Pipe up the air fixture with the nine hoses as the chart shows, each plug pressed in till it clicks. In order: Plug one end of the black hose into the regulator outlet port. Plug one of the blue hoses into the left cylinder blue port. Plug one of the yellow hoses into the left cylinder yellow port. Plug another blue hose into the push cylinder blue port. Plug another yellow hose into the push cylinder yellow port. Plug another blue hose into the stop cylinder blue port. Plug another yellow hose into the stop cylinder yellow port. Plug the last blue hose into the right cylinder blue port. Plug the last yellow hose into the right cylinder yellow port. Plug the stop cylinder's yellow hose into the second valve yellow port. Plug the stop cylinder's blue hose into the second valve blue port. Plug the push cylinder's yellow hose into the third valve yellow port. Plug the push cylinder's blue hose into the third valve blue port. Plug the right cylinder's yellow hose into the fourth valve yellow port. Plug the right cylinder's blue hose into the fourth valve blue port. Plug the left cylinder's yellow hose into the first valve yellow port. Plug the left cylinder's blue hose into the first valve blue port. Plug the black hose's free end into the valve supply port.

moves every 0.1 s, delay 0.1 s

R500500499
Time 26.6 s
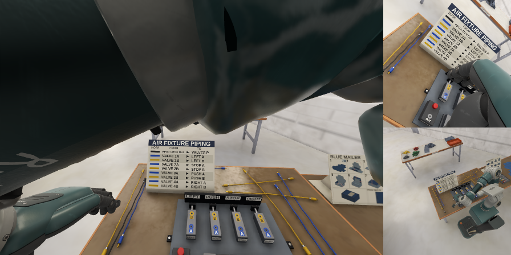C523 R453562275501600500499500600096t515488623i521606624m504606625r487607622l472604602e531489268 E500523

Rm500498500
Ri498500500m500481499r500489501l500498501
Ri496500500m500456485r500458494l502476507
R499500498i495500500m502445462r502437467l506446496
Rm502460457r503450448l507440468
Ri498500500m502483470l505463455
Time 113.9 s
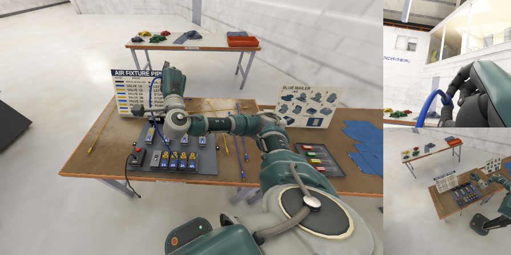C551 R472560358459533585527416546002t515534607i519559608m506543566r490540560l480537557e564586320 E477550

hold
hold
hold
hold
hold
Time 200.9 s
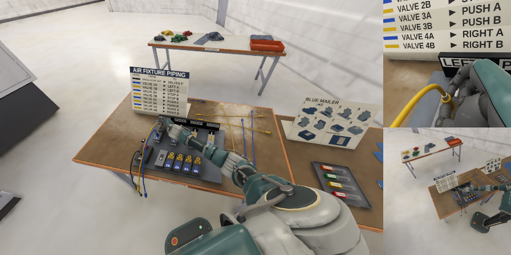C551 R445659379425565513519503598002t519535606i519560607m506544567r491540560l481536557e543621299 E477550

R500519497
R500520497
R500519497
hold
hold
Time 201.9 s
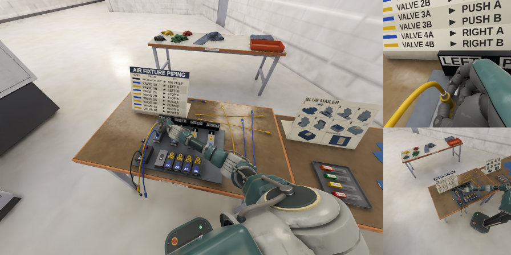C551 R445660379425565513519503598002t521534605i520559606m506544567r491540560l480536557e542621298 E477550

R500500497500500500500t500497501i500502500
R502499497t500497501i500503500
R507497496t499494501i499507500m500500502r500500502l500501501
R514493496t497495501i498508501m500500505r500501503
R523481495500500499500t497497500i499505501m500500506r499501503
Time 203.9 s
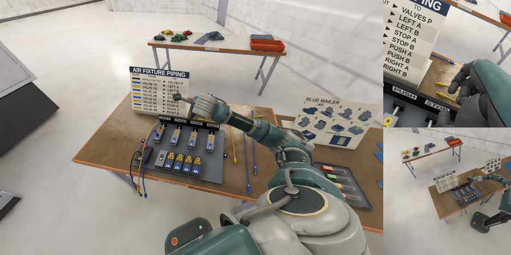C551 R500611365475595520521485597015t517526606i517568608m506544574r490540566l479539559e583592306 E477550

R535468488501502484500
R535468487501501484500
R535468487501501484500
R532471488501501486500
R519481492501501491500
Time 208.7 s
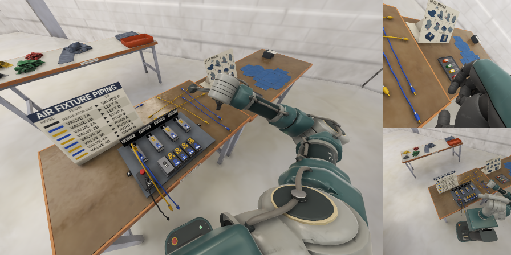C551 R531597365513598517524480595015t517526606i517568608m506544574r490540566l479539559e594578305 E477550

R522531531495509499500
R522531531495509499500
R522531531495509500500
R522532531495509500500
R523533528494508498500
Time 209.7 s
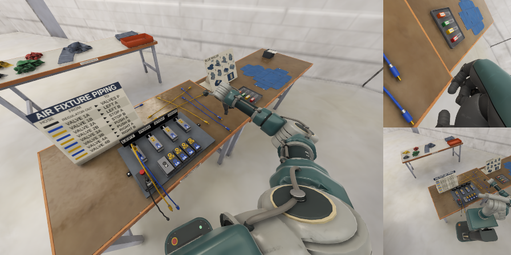C551 R554636391524596488550499586015t517526606i517568608m506544574r490540566l479539559e583587309 E477550

R512546490491502487500
R511543491491502486500
R508539493491502485500
R506533494491501486500
R502518496495500491500
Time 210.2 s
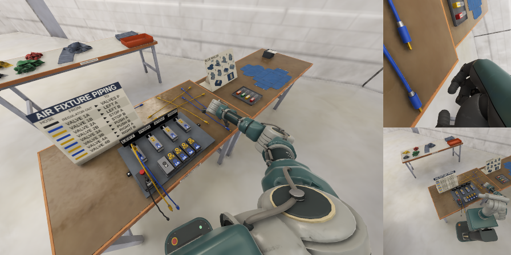C551 R561660387546584471554500584015t517526606i517568608m506544574r490540566l479539559e572596311 E477550

R500505498499500497500
R500499498
hold
R500500499500500499500
R501505500498501495500
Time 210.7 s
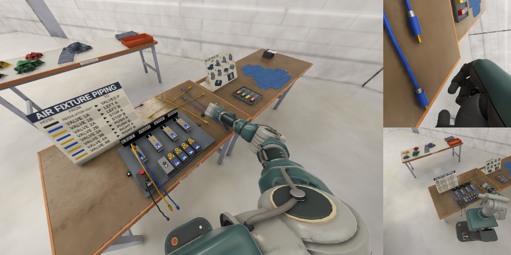C551 R562663386550581469554500584015t517526606i517568608m506544574r490540566l479539559e567598312 E477550

R503511501495502491500
R503518501495502490500
R502521501496501491500
R501514499498500494500
hold
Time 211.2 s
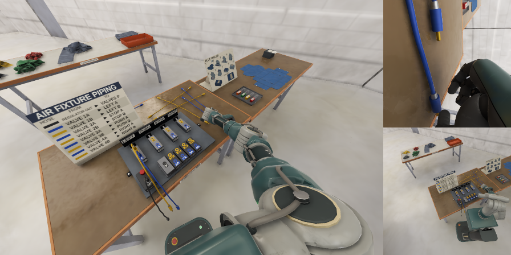C551 R564671387560570461556498583015t517526606i517568608m506544574r490540566l479539559e554601315 E477550

hold
hold
R495502499
R491506500
R492507499
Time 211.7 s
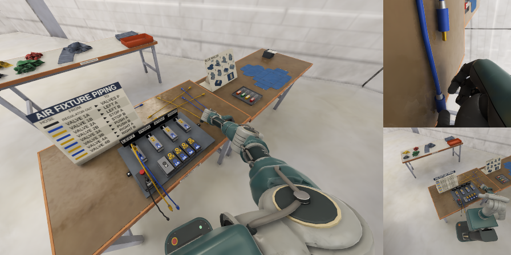C551 R563672388561570462556497583015t517526606i517568608m506544574r490540566l479539559e550601315 E477550

R497506498
hold
hold
R500502498t501502501i500497500
R500502498499501500500t502504500i501495500
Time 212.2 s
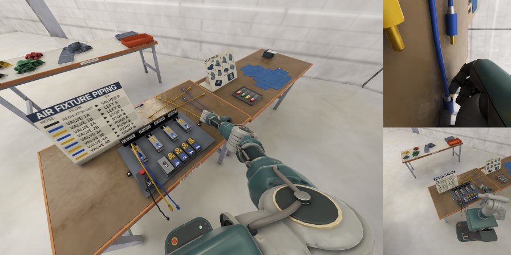C551 R562674388561570462556497583014t516526606i517568608m506544574r490540566l479539559e546602316 E477550

hold
Rt502503500i501495500
Ri500495500
Rt501502500
Rt501502500i501495500
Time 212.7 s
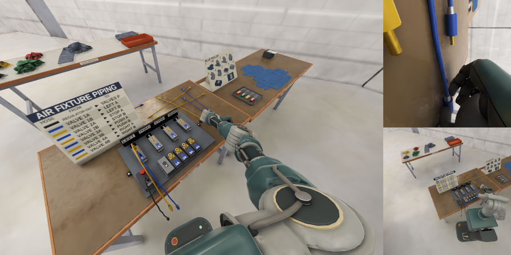C551 R562674389560569461556497583008t517530606i518563608m506544574r490540566l479539559e545601317 E477550

Rt501503500
Rt501503501i501495501
R499502496t501503501
R499502496t501500500i500499500
R500502496t501508496i501491495m500500498r500500499l500501499
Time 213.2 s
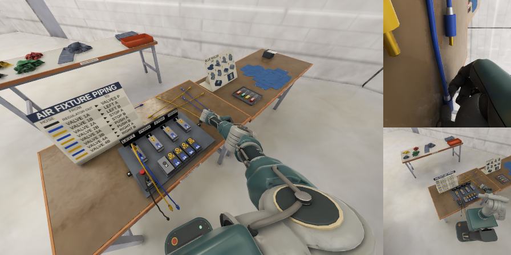C551 R562673389561569461556497583004t517533607i518561609m506544574r490540566l479539559e545601317 E477550

Rt503517490i504483489m500500497r500500497l500500498
Rt504523485i505478484m500500497l501500497
Ri505479485m500500497r500500497l501501497
Rt504524485i505477485m500500497r500500497l501501497
Rm500500497r500500497
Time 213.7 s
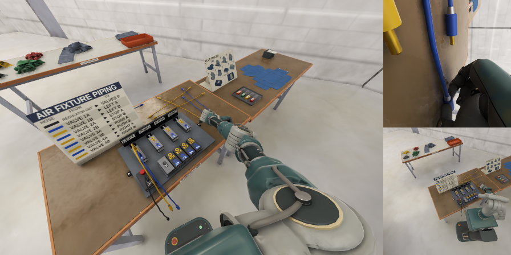C551 R562674388560569461556498583002t517534606i518560607m506544570r490540562l479540556e545601317 E477550

R500501497m500500497l502496502
Rt504523484i505477484l502497502
Rl502497502
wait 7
R501492495500499501500
R501482494501499502500
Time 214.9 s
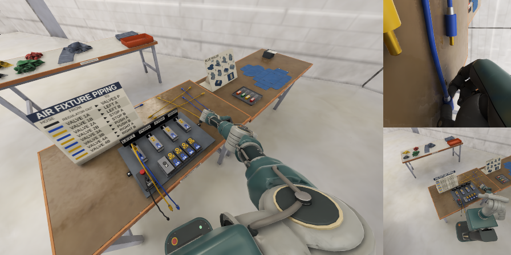C551 R562674388560569461556498583002t517535606i518560608m506544567r490540560l481536557e545601317 E477550

R501469495504500501500e534491496
R499462495508500500500e533488498
R497462497513500497500
R495465499515500495500
R494468501516500495500
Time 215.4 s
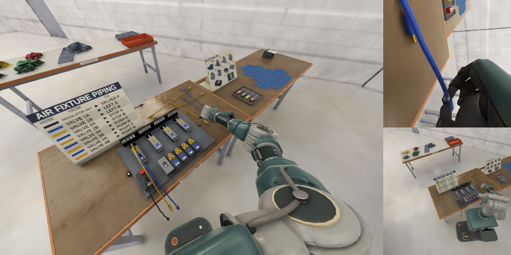C551 R561659387561574470555488583002t517534607i518559608m506544567r490540560l481536557e562598314 E477550

R495469501516500494500
R495470501516500494500
R495470502516500494500
R496471503517500494500
R497472505517500494500
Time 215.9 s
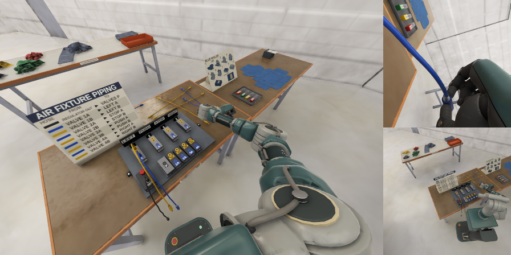C551 R559643389568573493552459575002t517534607i518559608m506544567r490540560l481536557e568596313 E477550

R499474509516501494500
R500475511516501494500
R500476513516501493500e493494507
R500476513516501493500
R500475514516501494500
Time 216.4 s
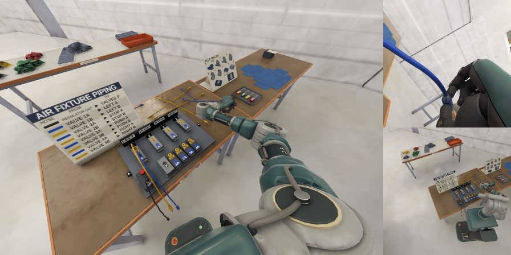C551 R559628396575564514547433557002t517534607i518559608m506544567r490540560l481536557e567593315 E477550

R500476513516501494500
R501476513516502494500
R501476514517502494500
R500476514517501494500
R500474513516500494500
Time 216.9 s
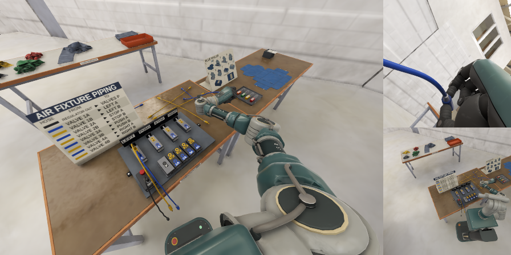C551 R560615405582549529540414532002t517534607i518559608m506544567r490540560l481536557e561591319 E477550

R499469512516499495500
R497462512515497496500
R493457508512493499500
R491453504509490501500e518480503
R490451501507488502500e522479501
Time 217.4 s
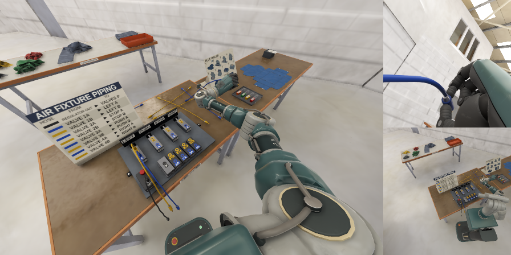C551 R558597412583533544533406509002t517534607i518559608m506544567r490540560l481536557e558587321 E477550

R488451499506488503500
R484453496505487503500
R479458492505486503500
R471468484504485504500
R464479477502485503500e511494497
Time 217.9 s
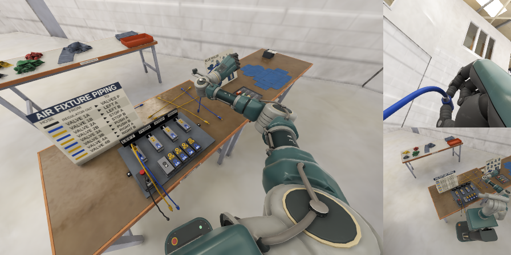C551 R550572412568532566537407507002t517534607i518559608m506544567r490540560l481536557e569578321 E477550

R461488472501486503500e508498497
R461493471501487503500e504501498
R460496471501487503500e500503499
R460496471500487503500e498503500
R460496470500487502500e495504501
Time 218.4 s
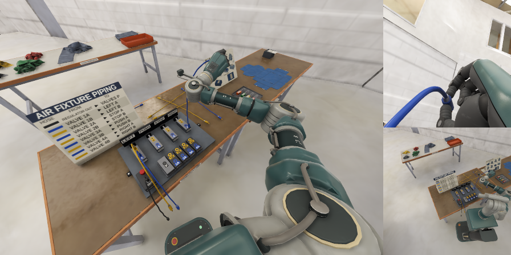C551 R529565399547534582539409515002t517534607i518559608m506544567r490540560l481536557e572577320 E477550

R460497470500487502500e494503502
R460497471500487503500
R460496471500487503500e488512501
R460496471501487503500e484523498
R460496471501487503500e481531495
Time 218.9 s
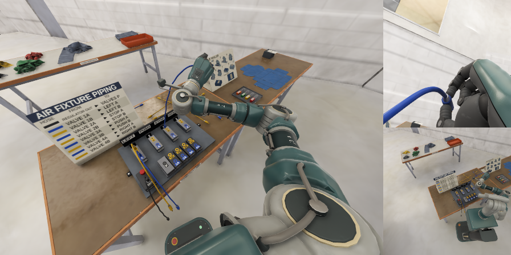C551 R507564384523536590539411525002t517534607i518559608m506544567r490540560l481536557e568580321 E477550

R461496471500487503500e479530494
R461496471500487502500e477528494
R461496471501487502500e478521496
R461496471501487503500e479512499
R461496471501487503500e479506501
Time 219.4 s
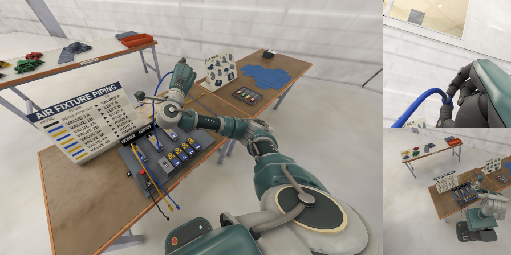C551 R486561369499536593536413534002t517534607i518559608m506544567r490540560l481536557e556594319 E477550

R461496471500487503500e478505501
R460496471500487503500e477505501
R461496471500487503500e476505500
R464496473500488502500e478505500
R468496476501489502500e480503500
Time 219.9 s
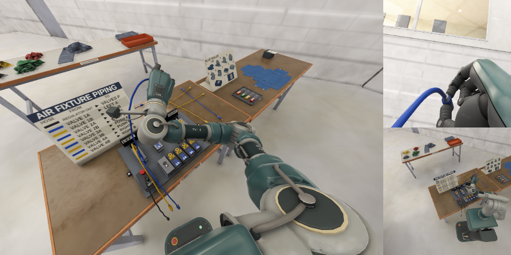C551 R464560354475535590532415542002t517534607i518559608m506544567r490540560l481536557e543598319 E477550

R472497479501490502500e484502499
R477498483500492502500e486502499
R483498486500494501500e489501499
R487499489500495501500e492501498
R491499493e496500499
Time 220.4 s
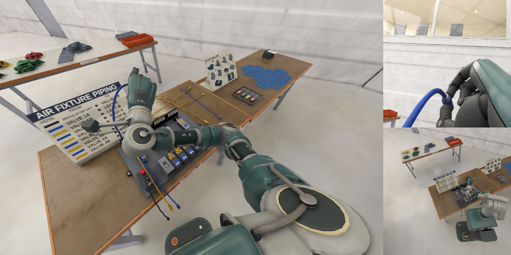C551 R450558344460533585527415546002t517534607i518559608m506544567r490540560l481536557e533599319 E477550

R494499495500498501500
hold
hold
hold
hold
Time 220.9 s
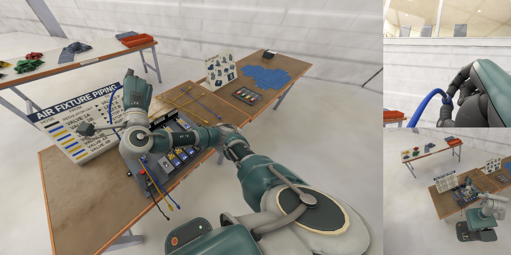C551 R448558342456533584527416547002t517534607i518559608m506544567r490540560l481536557e532599318 E477550

hold
R499500498
B500497503
B500492507
B499486512
B499481516
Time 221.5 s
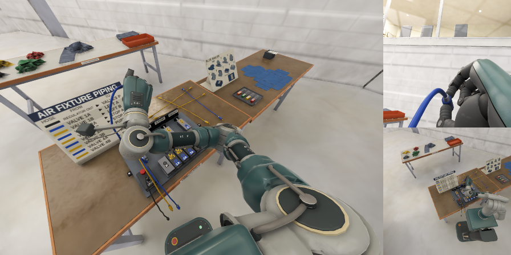C551 R448558342456533584527416547002t517534607i518559608m506544567r490540560l481536557e533599319 E477550

B499475521
B499470526
B499466530
B499462534
B499458537
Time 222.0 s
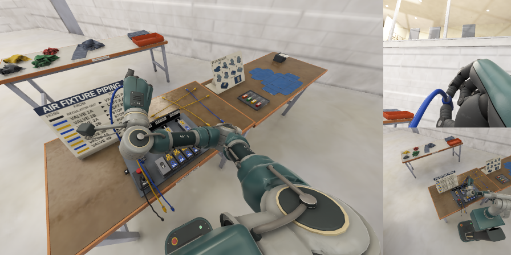C551 R448558342456533584527416547002t517535607i518559608m506544567r490540560l481536557e532599319 E477550

B499454541
B500451543
B500448546
B499446548
B499444549
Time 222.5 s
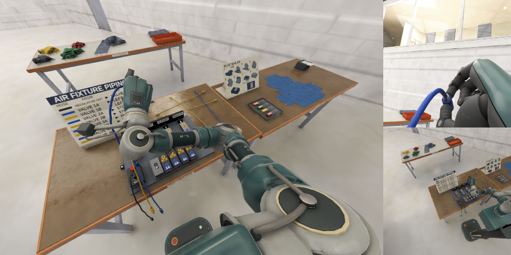C551 R448558342457533584527416547002t517535607i518559608m506544567r490540560l481536557e532599319 E477550

B500443550
B500443550
B499443551
B499444550
B500444549
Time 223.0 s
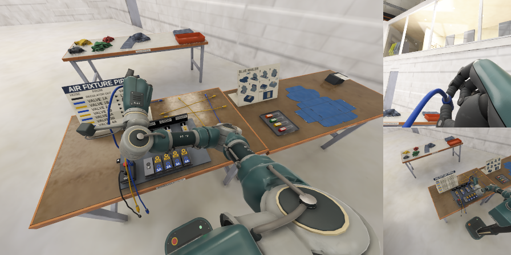C551 R448558342456533584527416547002t517535607i518559608m506544567r490540560l481536557e532599318 E477550

B500446548
B499448546
B499451544
B499454541
B499458538
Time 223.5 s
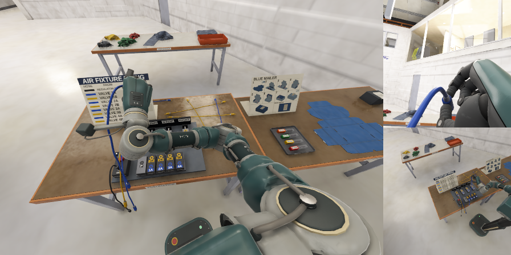C551 R447558342456533584527416547002t517535607i518559608m506544567r490540560l481536557e531599318 E477550

B499461534
B499466530
B499470526
B499476521
B500481517
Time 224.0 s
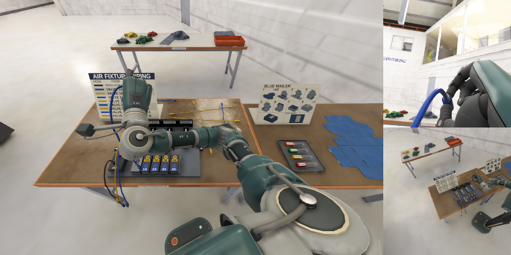C551 R447558342456533584527416547001t517535607i518559608m506544567r490540560l481536557e531599318 E477550

B500486512
B500491508
hold
hold
hold
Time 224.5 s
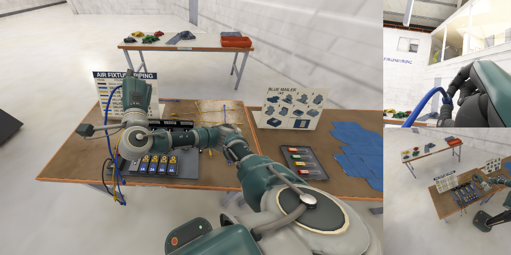C551 R447558342456533584527416547001t517535607i518559608m506544567r490540560l481536557e531599318 E477550

hold
hold
hold
hold
hold
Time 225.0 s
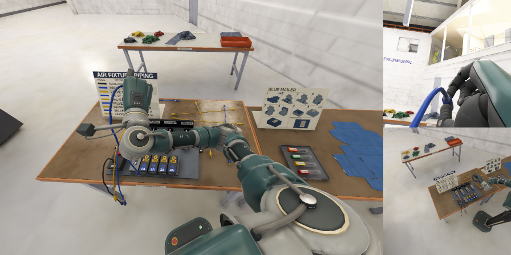C551 R448558342456533584527416547001t517535607i518559608m506544567r490540560l481536557e532599318 E477550

hold
hold
hold
hold
hold
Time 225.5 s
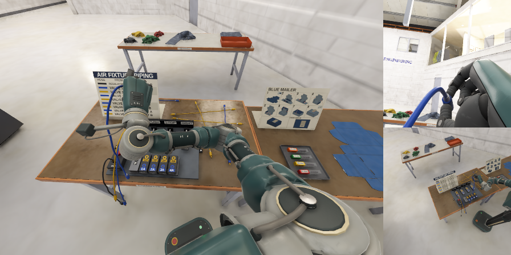C551 R448558342456533584527416547001t517535606i518559608m506544567r490540560l481536557e532599318 E477550

hold
hold
hold
hold
hold
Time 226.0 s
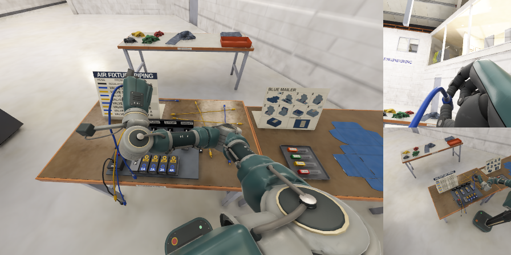C551 R448558342456533584527416547001t517535606i518559608m506544567r490540560l481536557e532599318 E477550

hold
hold
hold
hold
hold
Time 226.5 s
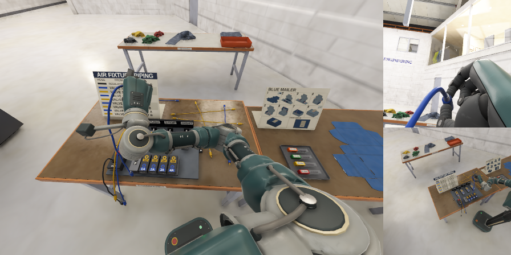C551 R448558342456533584527416547001t517535606i518559608m506544567r490540560l481536557e532599318 E477550

hold
hold
hold
hold
hold
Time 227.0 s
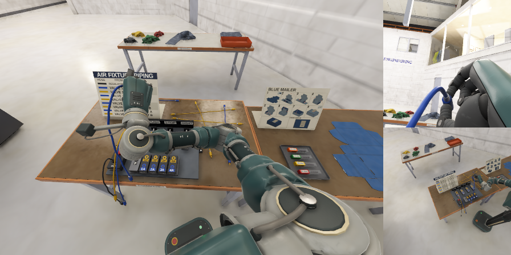C551 R448558342456533584527416547001t517535606i518559608m506544567r490540560l481536557e532599318 E477550

hold
hold
hold
hold
hold
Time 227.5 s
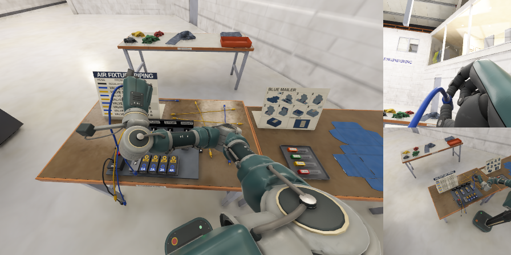C551 R448558342456533584527416547001t517535606i518559608m506544567r490540560l481536557e532599318 E477550

hold
hold
hold
hold
hold
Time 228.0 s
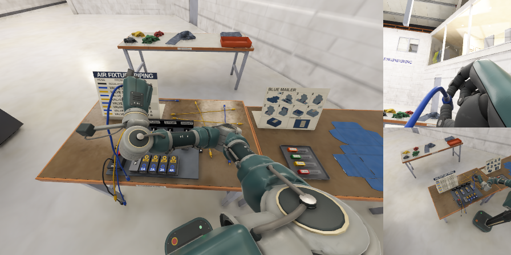C551 R448558342456533584527416547001t517535606i518559608m506544567r490540560l481536557e532599318 E477550

hold
hold
hold
hold
hold
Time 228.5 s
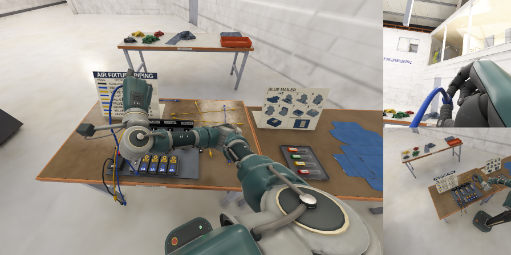C551 R448558342456533584527416547001t517535606i518559608m506544567r490540560l481536557e532599318 E477550

hold
hold
hold
R493505495499497500500
R487512492499494500500
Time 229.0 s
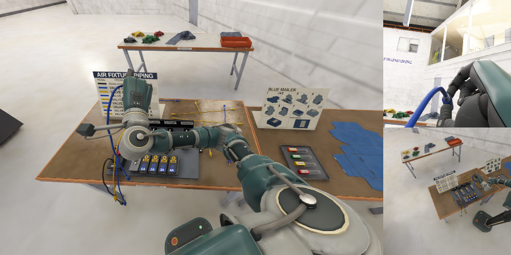C551 R448558342456533584527416547001t517535606i518559608m506544567r490540560l481536557e532599318 E477550

R481519490498491500500
R477523488497488500500
R474528487497487500500e505508494
R474533486496487500500e506508494
R478538487494488501500e507511492
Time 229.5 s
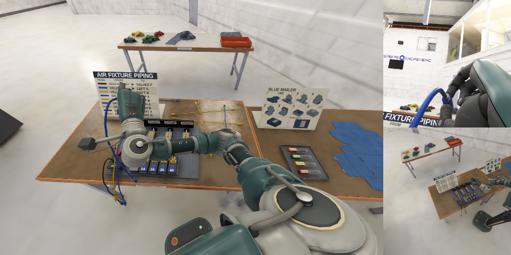C551 R437569337443536574518418554001t517535606i518559608m506544567r490540560l481536557e533604315 E477550

R484541489493491501500e508514490
R491544492492495500500e508515488
R496546494492498500500e508515487
R498546495492499500500e509514486
R499546496491500500500e508513486
